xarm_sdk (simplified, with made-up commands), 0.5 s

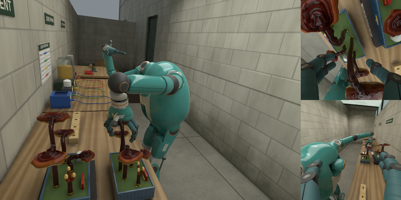R 302 -248 489, -18 98 -7, 98 18 2, 126, tips 0 -75 146, 12 74 147, -12 74 147. L 456 582 241, -14 -19 -97, 83 -56 -1, 69, tips 0 44 146, 12 -43 146, -12 -42 147. Base. Camera 634 1211 616, -40 -86 -31, -92 39 10
right.set_servo_cartesian([301.5, -247.8, 488.8, 167.7, -85.7, 112.7])
right.set_gripper_position(850)
right.move_thumb(0.0, -74.9, 145.6)
right.move_index(11.5, 73.6, 146.7)
right.move_middle(-11.5, 73.6, 146.7)
left.set_servo_cartesian([455.6, 581.8, 241.4, -179.5, 13.9, 55.9])
left.set_gripper_position(468)
left.move_thumb(0.0, 43.7, 145.6)
left.move_index(11.5, -43.4, 146.4)
left.move_middle(-11.5, -42.3, 146.7)
base.move(0.0, 0.0, 0.0)

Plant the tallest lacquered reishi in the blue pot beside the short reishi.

right.set_servo_cartesian([301.7, -247.8, 488.8, 167.8, -85.7, 112.6])
left.set_servo_cartesian([463.1, 575.6, 286.1, -180.4, 9.8, 55.9])
left.set_gripper_position(474)
left.move_thumb(0.0, 44.1, 145.6)
left.move_index(11.5, -43.0, 146.4)
left.move_middle(-11.5, -42.7, 146.7)
base.move(0.1, 0.1, 0.0)
